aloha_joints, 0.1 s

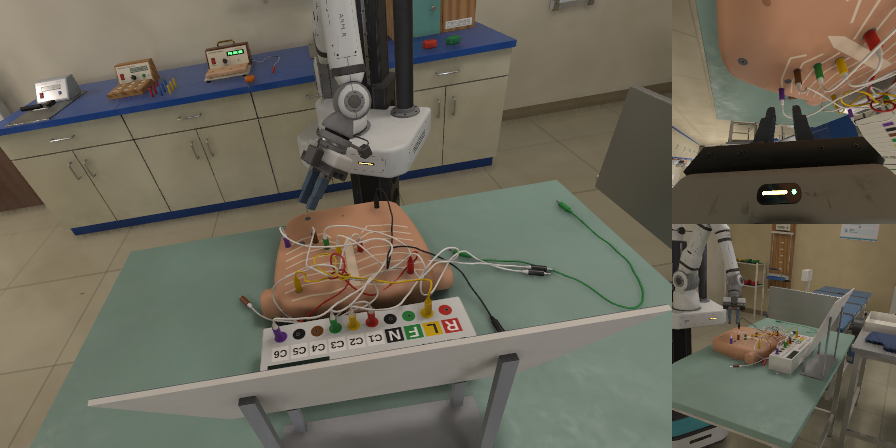R joints -32 18 143 -93 34 149, 453 97 931, 55 -31 -77, 49 87 0, 24. Torso joints 499. Base. Camera 992 486 1374, -67 -41 -62, -42 90 -14
[-0.554, 0.310, 2.492, -1.627, 0.594, 2.592, 0.22, 0.499, 0.000, 0.000, 0.000]

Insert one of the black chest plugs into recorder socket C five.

[-0.648, 0.254, 2.425, -1.255, 0.618, 2.344, 0.22, 0.499, 0.000, 0.000, 0.000]
